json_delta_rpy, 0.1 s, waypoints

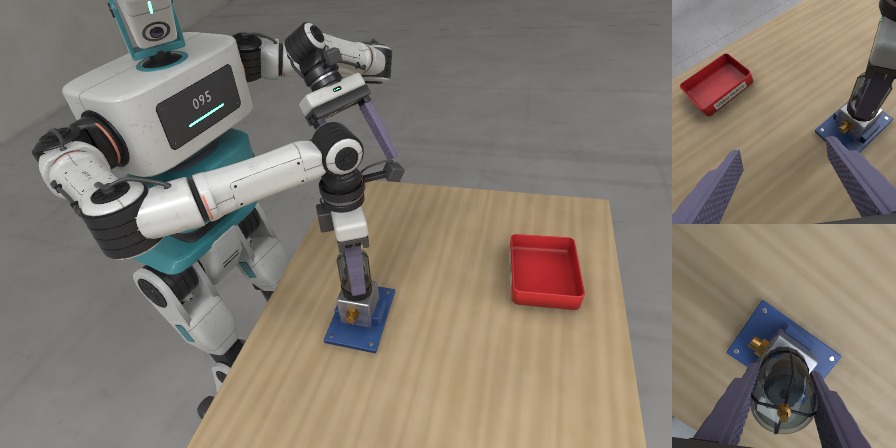R 528 -97 115, 0 0 -100, 65 -76 0, 54. L 468 89 221, 60 -22 -77, -35 -94 0, 90. Base. Camera 875 -568 713, -48 61 -63, 84 53 -13

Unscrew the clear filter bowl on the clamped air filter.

{"right": {"position": {"x": -0.6, "y": 0.2, "z": 0.1}, "rotation": {"roll": 0.0, "pitch": 0.0, "yaw": -0.6}, "grip": 0.47}, "left": {"position": {"x": 0.0, "y": -0.4, "z": 0.8}, "rotation": {"roll": -0.3, "pitch": -0.2, "yaw": -0.2}}, "base": {"forward": -0.1, "left": 0.0, "turn_left": 0.0}}
